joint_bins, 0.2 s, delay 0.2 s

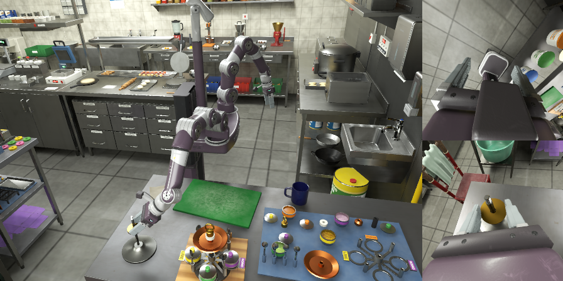R joints 101 59 11 73 -82 43 -50, -197 -716 138, -73 -22 -64, -29 96 0, 53. L joints 46 6 24 115 22 33 -45, 317 387 234, 19 -11 -98, 32 -93 16, 94. Torso joints 826. Base. Camera 334 -1521 1041, -19 85 -50, 98 20 -5

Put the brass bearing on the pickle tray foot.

128 143 129 116 123 128 135 117 128 128 128 128 128 128 128 255 128 128 128 128
